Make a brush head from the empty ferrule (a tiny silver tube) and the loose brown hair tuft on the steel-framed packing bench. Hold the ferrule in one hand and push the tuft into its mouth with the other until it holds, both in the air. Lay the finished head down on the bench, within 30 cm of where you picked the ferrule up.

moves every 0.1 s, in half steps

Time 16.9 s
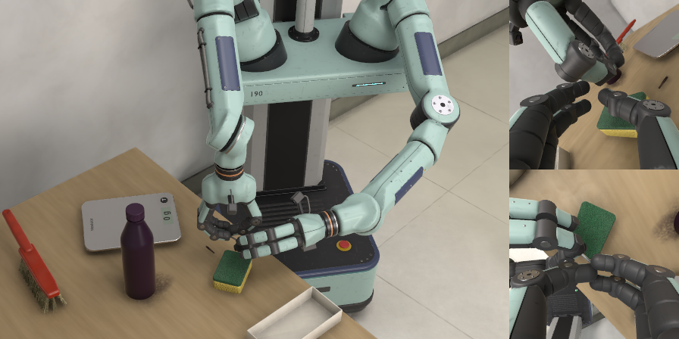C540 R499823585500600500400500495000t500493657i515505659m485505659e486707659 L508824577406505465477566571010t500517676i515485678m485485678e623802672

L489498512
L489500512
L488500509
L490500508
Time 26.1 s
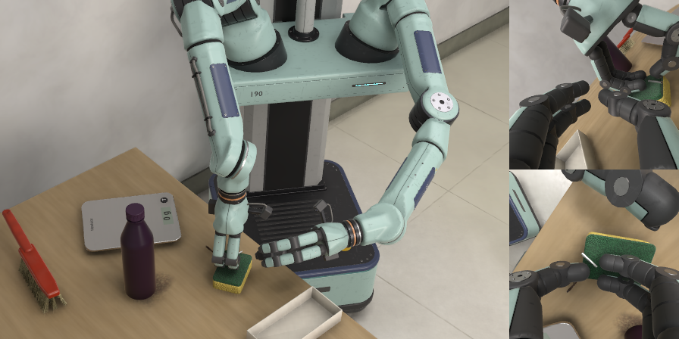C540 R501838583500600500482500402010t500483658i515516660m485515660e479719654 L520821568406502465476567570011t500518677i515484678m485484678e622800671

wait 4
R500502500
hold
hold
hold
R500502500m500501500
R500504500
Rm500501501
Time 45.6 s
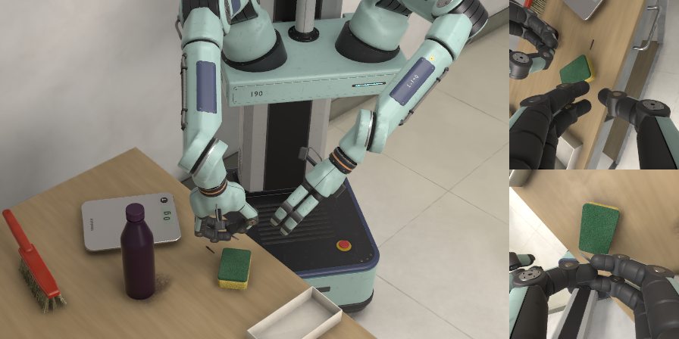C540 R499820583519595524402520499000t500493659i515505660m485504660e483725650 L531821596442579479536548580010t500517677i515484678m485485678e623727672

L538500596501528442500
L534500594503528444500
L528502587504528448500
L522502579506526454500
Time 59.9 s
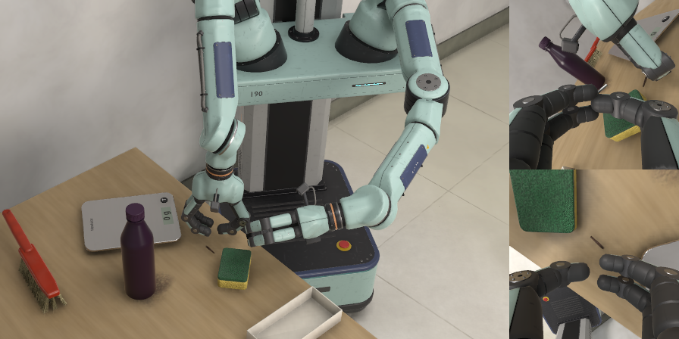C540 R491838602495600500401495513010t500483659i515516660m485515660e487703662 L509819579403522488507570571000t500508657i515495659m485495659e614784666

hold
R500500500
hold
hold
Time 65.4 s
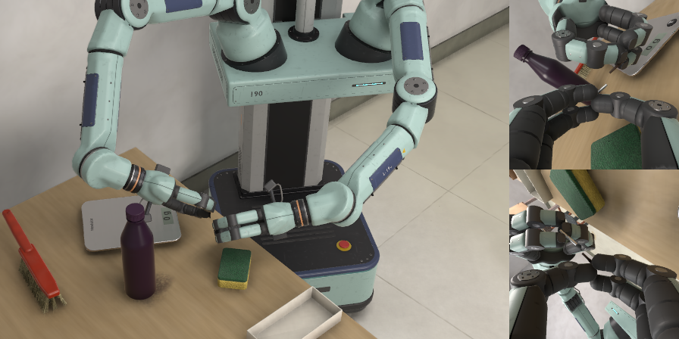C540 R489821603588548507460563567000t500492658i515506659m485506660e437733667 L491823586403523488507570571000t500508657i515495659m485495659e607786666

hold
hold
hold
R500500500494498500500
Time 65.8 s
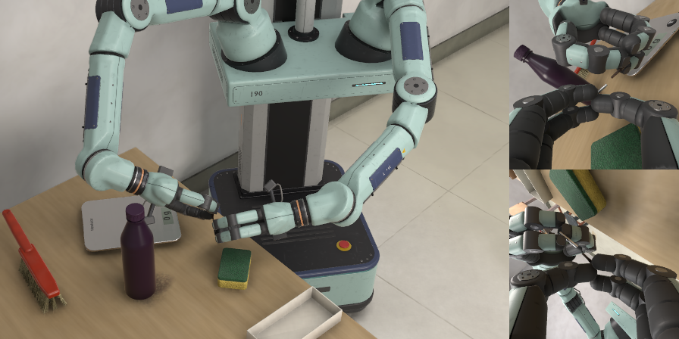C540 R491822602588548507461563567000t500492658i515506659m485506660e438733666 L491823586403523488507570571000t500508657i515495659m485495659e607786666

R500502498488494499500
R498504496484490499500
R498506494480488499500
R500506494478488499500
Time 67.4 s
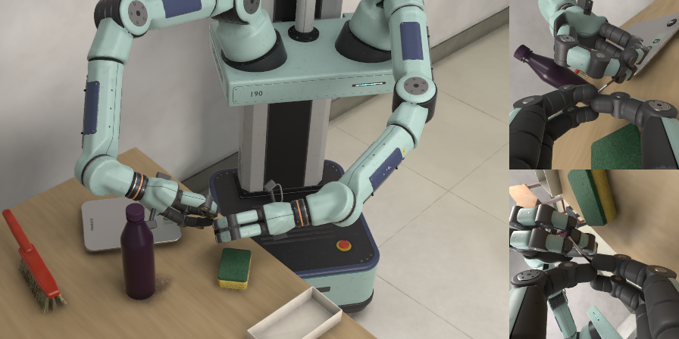C540 R490824600587548507455575549000t500492658i515506659m485506660e437737665 L492823586403523488507570571000t500508657i515495659m485495659e607786666

R504492498524512501500
R502494500516508501500
hold
hold
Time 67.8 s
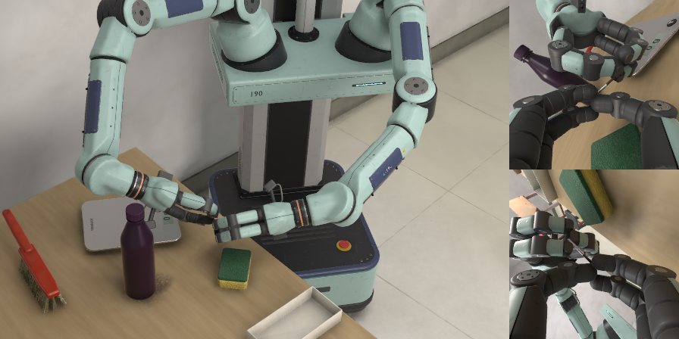C540 R491823599588548507458568560000t500492658i515506659m485506659e438736665 L491823586403523488507570571000t500508657i515495659m485495659e607786666

hold
R500502500490496502500
R498504500482490501500
R498504500476486499500
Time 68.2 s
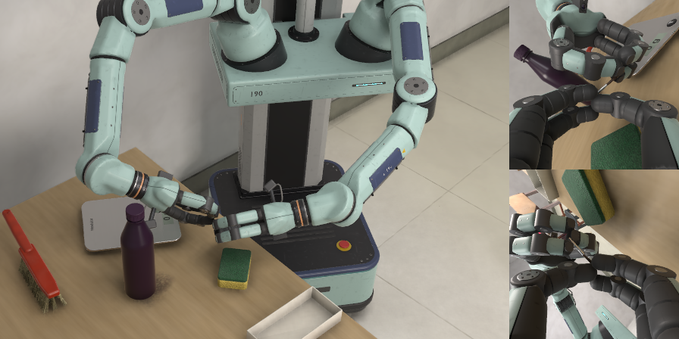C540 R491823599587549507456571554000t500492658i515506659m485506659e438736665 L491823586403523488507570571000t500508657i515495659m485495659e607786666

R498506500472486499500
R496506500472486499500
R496506500476486499500
R498504498484490499500
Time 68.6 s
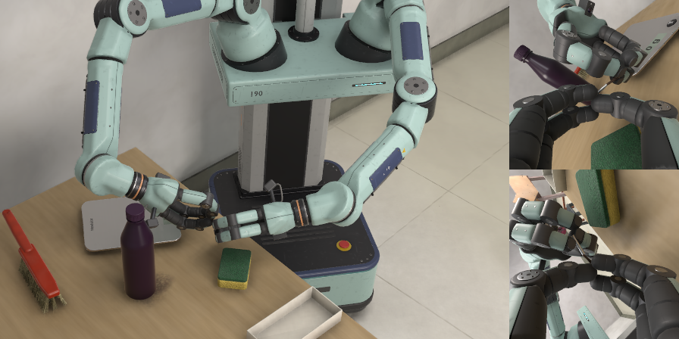C540 R490824599587549506452580537000t500492658i515506659m485506659e436737666 L491823586403523488507570571000t500508657i515495659m485495659e607786666

R498504498492496500500
hold
hold
R500502500
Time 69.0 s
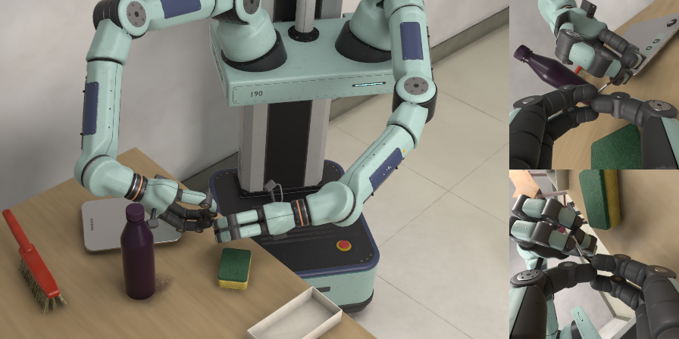C540 R490825599587549506451582531000t500492658i515506659m485506659e436738666 L491823586403523488507570571000t500508657i515495659m485495659e607786666

hold
hold
hold
R502498500
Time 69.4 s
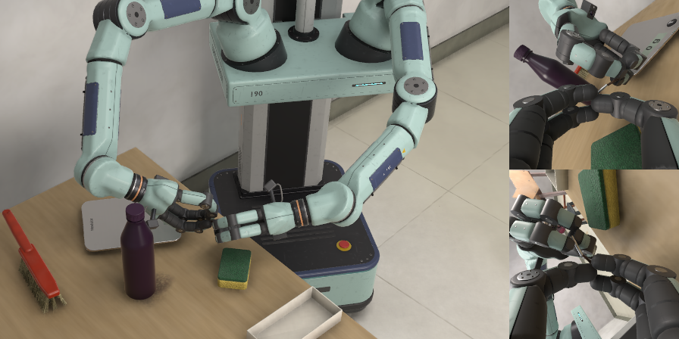C540 R490825599587549506451582531000t500492658i515506659m485506659e436738666 L491823586403523488507570571000t500508657i515495659m485495659e607786666

R502496500502502500500t500503499m500498499
R502496500504502500500
R502496500506502500500t500502499 Li500502499
R502496500506504500500
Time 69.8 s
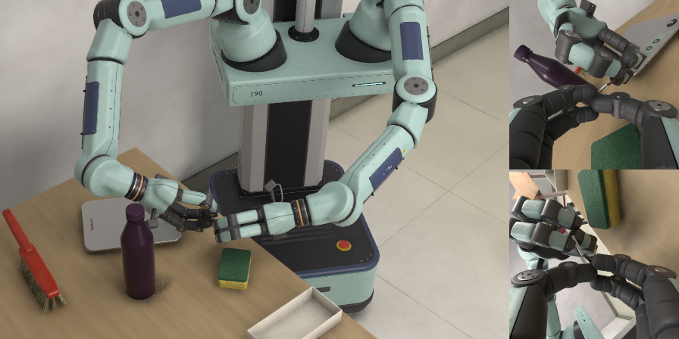C540 R490825599587549507451581534000t500493658i515506659m485505659e436738666 L492823586403523488507570571000t500508657i515495659m485495659e607786666

R502498500506504500500
R500498500508504500500
R500500500508504500500
hold
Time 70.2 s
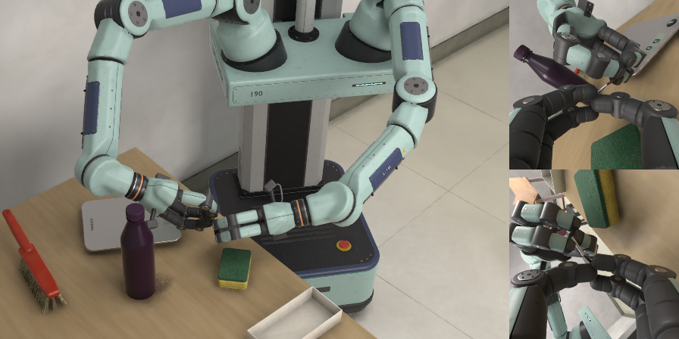C540 R490824599587549507453579539000t500493658i515506659m485505659e437737665 L491823586403523488507570571000t500508657i515495659m485495659e607786666

hold
hold
R502498500510504500500
R502496498518510501500
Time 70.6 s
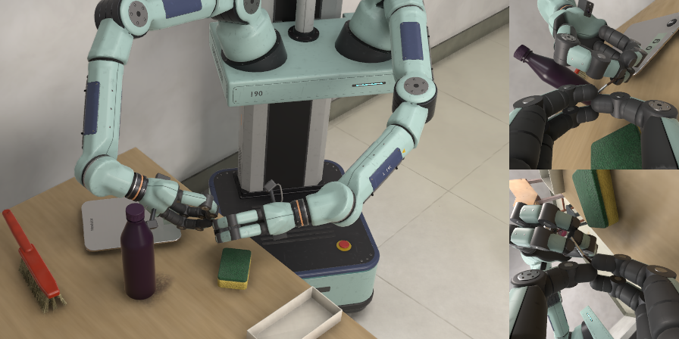C540 R490824599587549507453577542000t500493658i515506659m485505659e437737665 L491823586403523488507570571000t500508657i515495659m485495659e607786666

R504494498522512501500
R502492498520512501500e500498500
R502492498518510501500
R502494498514506501500
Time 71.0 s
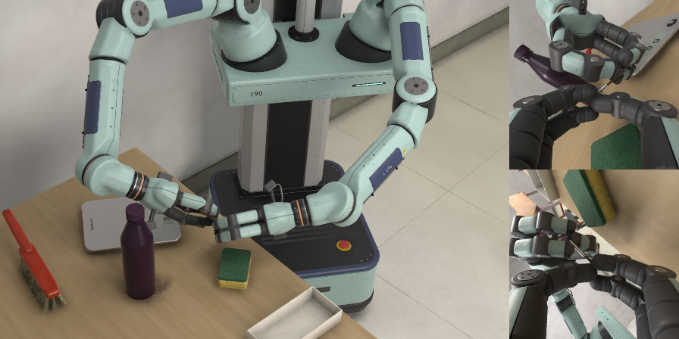C540 R491823599587548507457570557000t500493658i515506659m485505659e438736665 L491823586403523488507570571000t500508657i515495659m485495659e607786666

R502498498508504500500
R502500500
hold
hold
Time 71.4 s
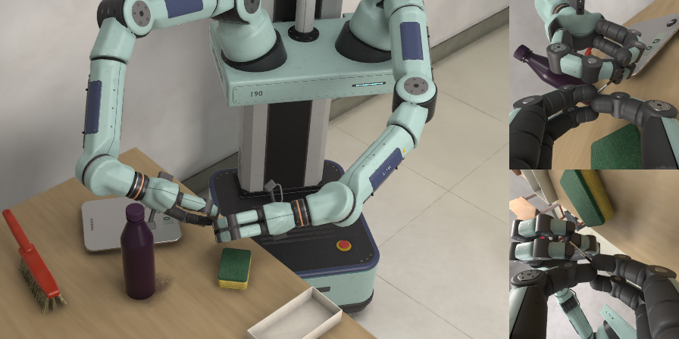C540 R491823598587548507458568560000t500493658i515506659m485505659e438736665 L491823586403523488507570571000t500508657i515495659m485495659e607786666

hold
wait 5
R498498500500498494500
R498498500501498488500
R498500498501498484500
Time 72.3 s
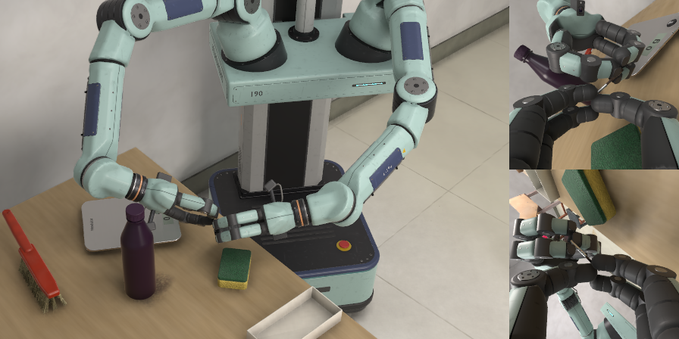C540 R491822598589545508460569560000t500493658i515506659m485505659e438739664 L492823586403523488507570571000t500508657i515495659m485495659e607786666

R500502500503498482500
R500502498503498480500
R502502498501498480500
hold
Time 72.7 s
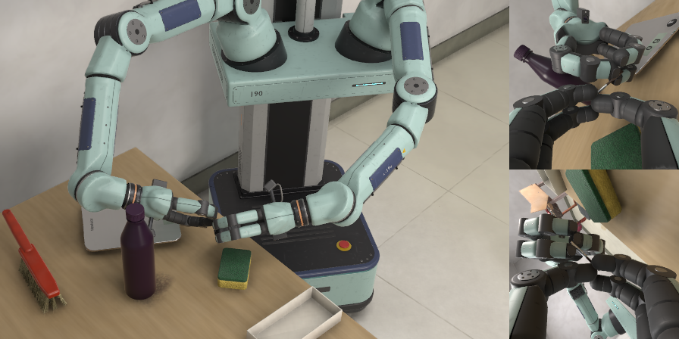C540 R491822598594532510469573560000t500493658i515506659m485505659e436748663 L491823586403523488507570571000t500508657i515495659m485495659e607786666

R500500500500500496500
hold
hold
hold
hold
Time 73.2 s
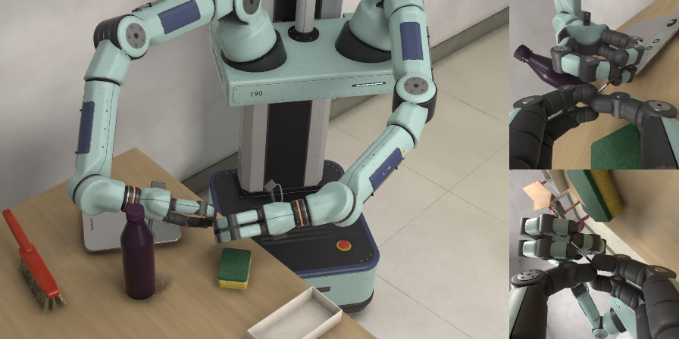C540 R491822598595531510470574560000t500493658i515506659m485505659e436749663 L491823586403523488507570571000t500508657i515495659m485495659e607786666

R502498498 L500500500500502502500
R500500498500500498500 L500500500500502508500
R500500498500500496500 L500502502499502514500
R500500498500500494500 L500504502499502518500
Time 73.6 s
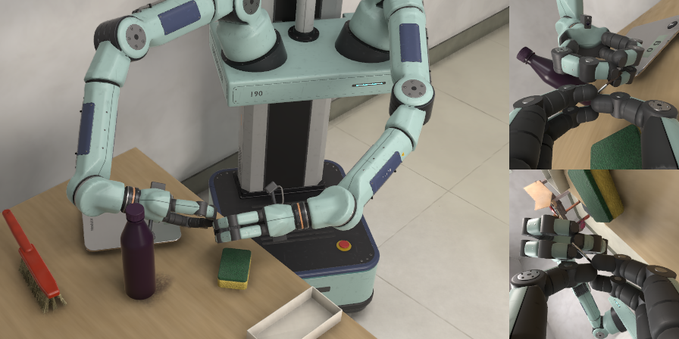C540 R491822598595530510471574560000t500493658i515506659m485505659e436750663 L491823586402518489505571571000t500508657i515495659m485495659e606789667

R502498498500498494500 L500502502497502520500
R500500498 L498500502497502520500t500495497i500505498m500505498
R500500498500500496500 L498502502499502518500t500498499i500501499m500501499
L500502502499500512500t500499500m500501500
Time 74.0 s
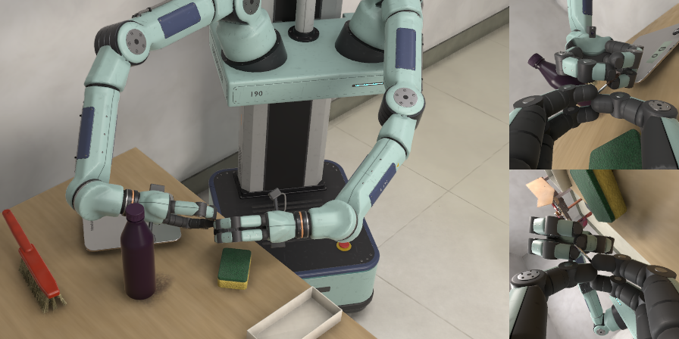C540 R491822597596526510473575560000t500492658i515506659m485505659e436753662 L491823586401504490496571570000t500508658i515495659m485496659e600796669

R500500498 L500502502500500508500t500498499i500502499m500502499
Lm500502499
R500500498
R500500498 L500498500
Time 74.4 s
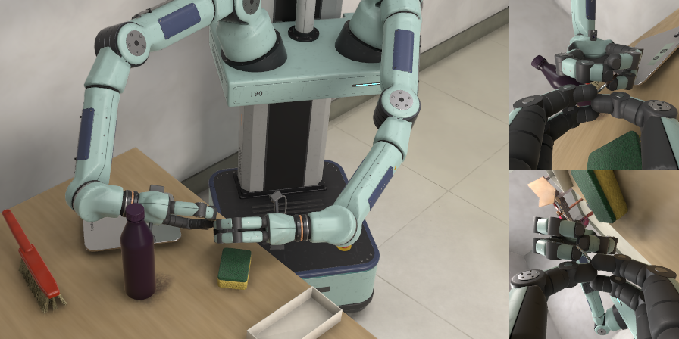C540 R491822597596526510473575560000t500493658i515506659m485505659e436754662 L491824586400501490494571570000t500508658i515495659m485495659e599798670

hold
Lt500499500i500500499m500499500
hold
Lm500501500
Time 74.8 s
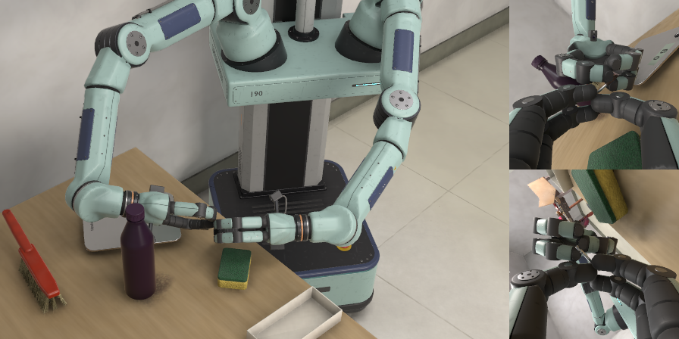C540 R491822597596526510473575560000t500493658i515506659m485505659e436754662 L491823586400501490494571570000t500507658i515495659m485495660e599798669

Lt500500499m500500499
Lt500504500i500496500m500496500
Lt500508501i500492501m500492500
Lt500509501i500490501m500491501
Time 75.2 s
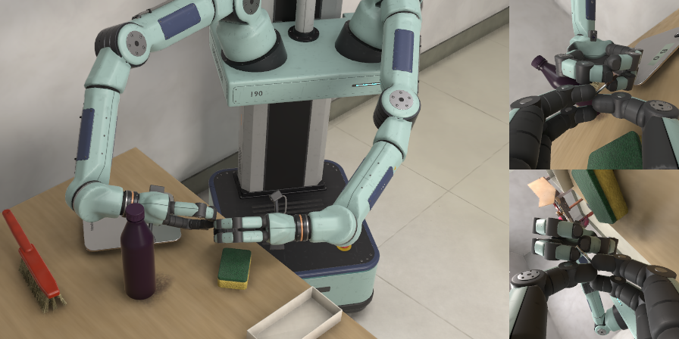C540 R491822597596526510473575560000t500493658i515506659m485505659e436754662 L491824586400501490494571570000t500511658i515491659m485491659e599798669

hold
hold
Lm500498500
hold
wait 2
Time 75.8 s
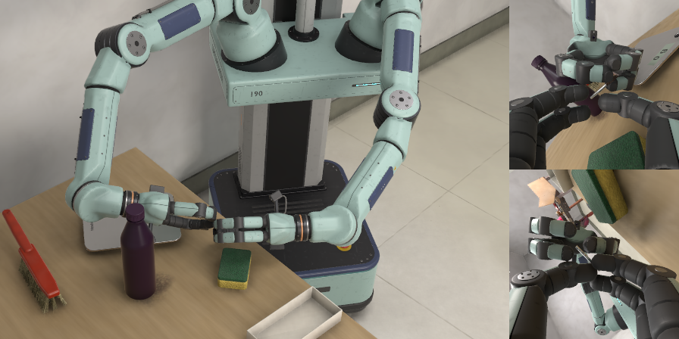C540 R491822597596526510473575560000t500493658i515506659m485505659e436754662 L491823586400501490494571570010t500517658i515484660m485484660e599798669

L506498492500498500500
L515496487
L531494485
R500500502 L545494488
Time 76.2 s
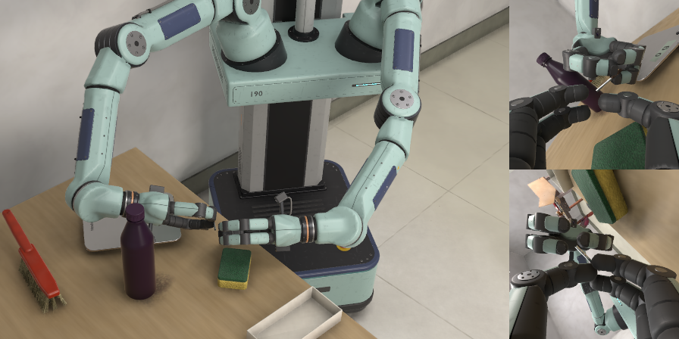C540 R491822597596526510473575560000t500493658i515506659m485505659e436754662 L494823584401501489493571570010t500517658i515484660m485484660e599797669

R500500506 L560494491
R498502510500500502500 L566494497500502500500
R498506510495498512500 L562494501
R498508508491496522500 L552494502
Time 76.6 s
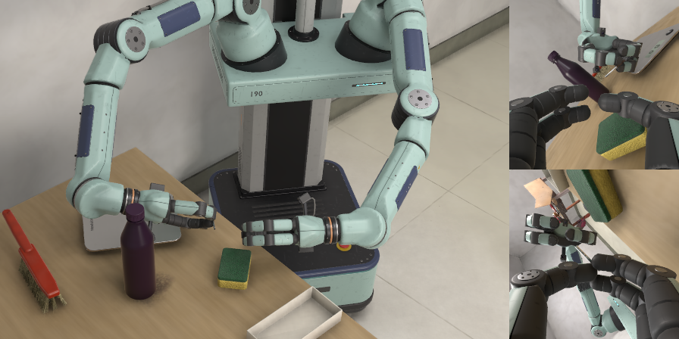C540 R491823598595531510469575558000t500493658i515506659m485505659e436752663 L508822583401501490494571570010t500517658i515484660m485484660e610796669

R498510508484494533500 L538496504e532508501
R498516508482494541500 L526498501
R496520508480492547500 L512500501
R498522506480490549500 L504498502
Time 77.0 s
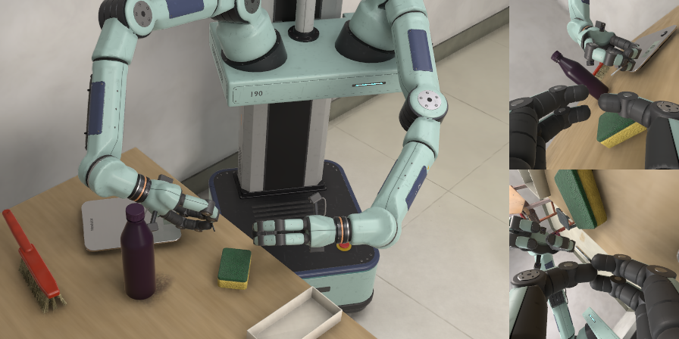C540 R490827600583554509448571549000t500493658i515506659m485505659e439736664 L513821583401501490494571570010t500517658i515484660m485484660e615797669

R498522504482490549500
R498522502482488549500
R500522502484486549500
R502522502486486549500
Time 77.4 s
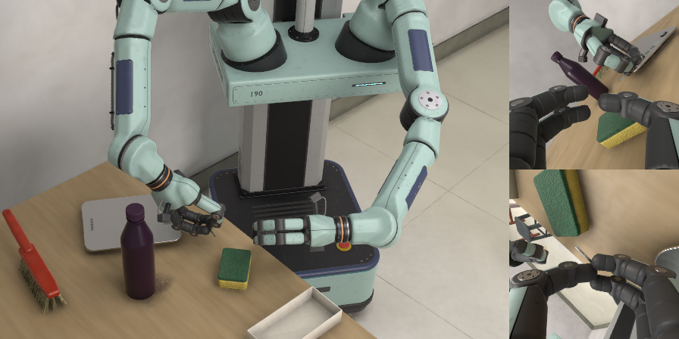C540 R489833600555583507420550533000t500493658i515506659m485505659e449721664 L513821583400501490494571570010t500517658i515484660m485484660e615797669

R502524502486486549500
R502524502486486549500e572452495
R504524502488484549500e583460490
R504524500490484550500e595468484
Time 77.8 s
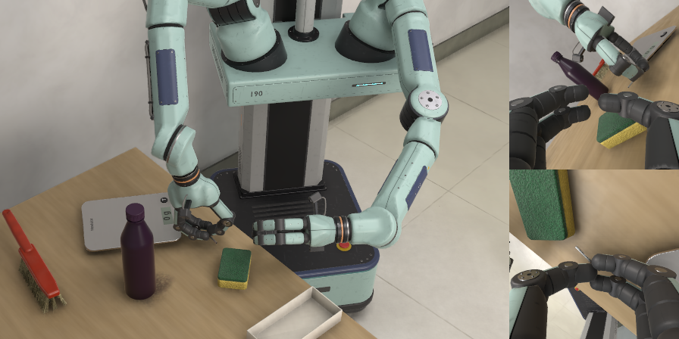C540 R488839601523597503405522520000t500493658i515506659m485505659e464711663 L513821583400501490494571570010t500517658i515484660m485484660e615797669

R504522500492486544500
R504520500494488536500
R502518500497492524500
R502518502499496514500
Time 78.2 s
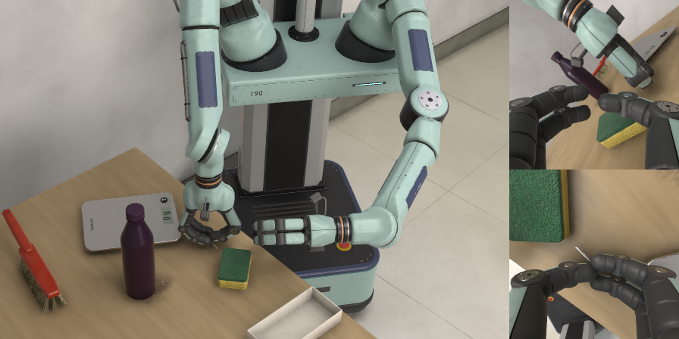C540 R488843600502600500401502513000t500493658i515506659m485505659e480708660 L513821583400501490494571570010t500517658i515484660m485484660e615797669

R500516502
R500514500
R500508500
hold
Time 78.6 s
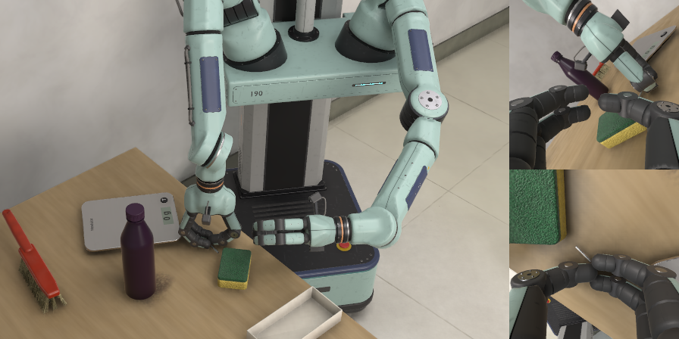C540 R488846601500600500401500512000t500493658i515506659m485505659e482709659 L513821583400501490494571570010t500517658i515484660m485484660e615797669

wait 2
R500500500t500501500i500499500m500499500
Rt500500501i500499500m500499500
Rt500499500i500501500m500501500 L500500500
hold
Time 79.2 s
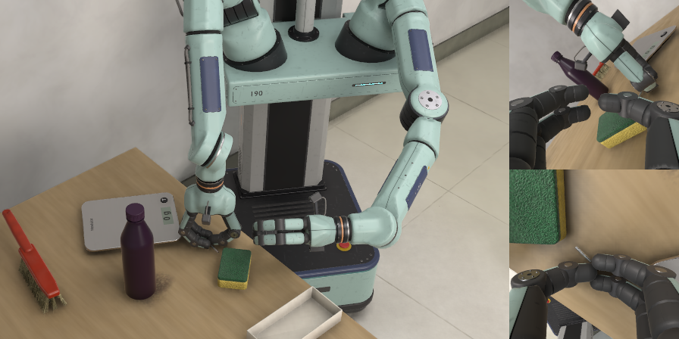C540 R488846600500600500401500512000t500492658i515506660m485506660e482709659 L513821583400501490494571570010t500517658i515484660m485484660e615797669

Rt500498499i500502499m500502499
Rt500496500i500504500m500504500
Rt500493501i500507501m500508501
Rt500493501i500508501m500508501
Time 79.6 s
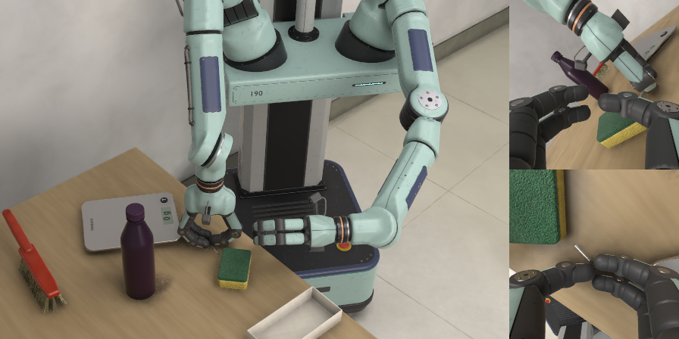C540 R488846600500600500401500513000t500489658i515509659m485508659e482709659 L513821583400501490494571570010t500517658i515484660m485484660e615797669

hold
Rt500497500
hold
Rm500501500
R500494500
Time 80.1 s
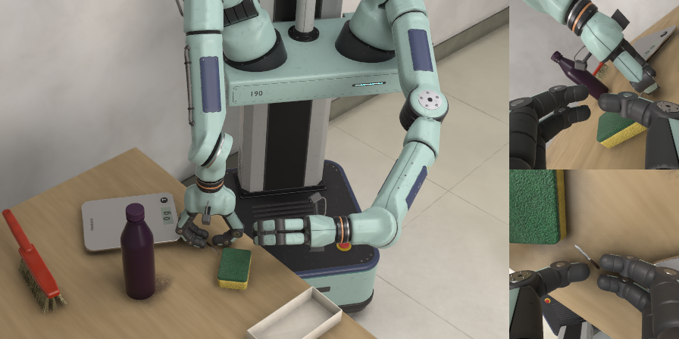C540 R488846600500600500401500513010t500483658i515516660m485515660e482709659 L513821583400501490494571570010t500517658i515484660m485484660e615797669

R500484500
R500470500
R500458500
R500446500
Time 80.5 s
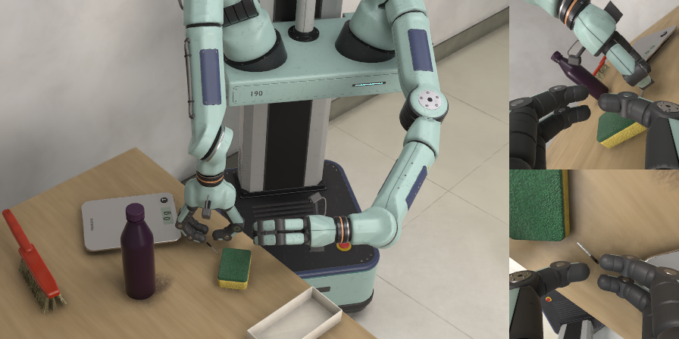C540 R488840600500600500401500512010t500483658i515516660m485516660e482706661 L513821583400501490494571570010t500517658i515484660m485484660e615797669

R500438500
R500438500
R500446500
R500456500
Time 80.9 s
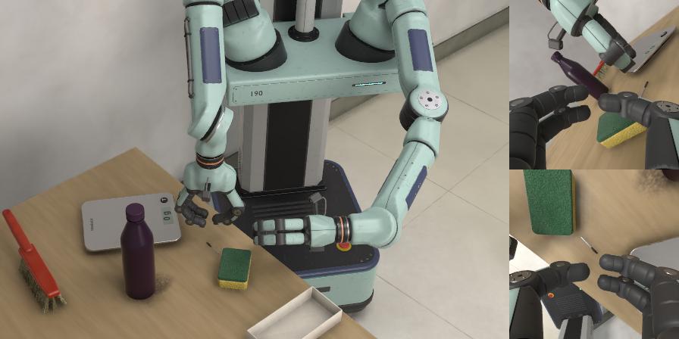C540 R488828600500600500401500513010t500483658i515516660m485516660e481699667 L513821583400501490494571570010t500517658i515484660m485484660e615797669

R500468500
R500480500
hold
hold
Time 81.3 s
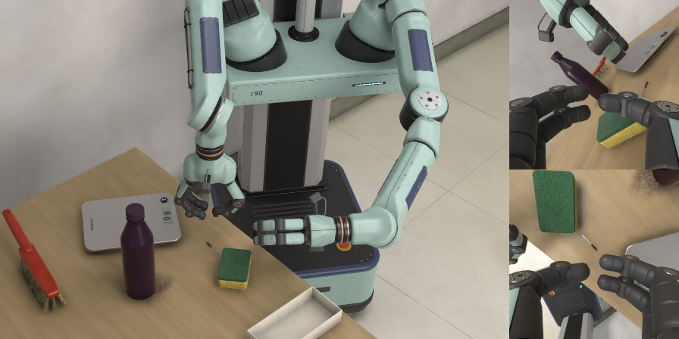C540 R488823600500600500401500512010t500483658i515516660m485516660e481697669 L513821583400501490494571570010t500517658i515484660m485484660e615797669

hold
hold
hold
hold
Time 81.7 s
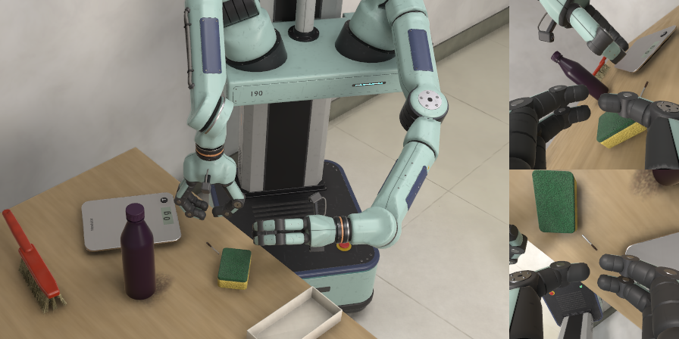C540 R488823600500600500401500513010t500483658i515516660m485516660e481697668 L513821583400501490494571570010t500517658i515484660m485484660e615797669

hold
hold
hold
hold
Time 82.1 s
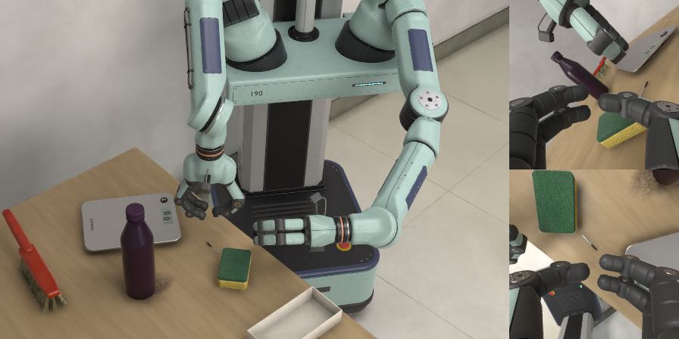C540 R488823600500600500401500513010t500483658i515516660m485516660e481697668 L513821583400501490494571570010t500517658i515484660m485484660e615797669

done
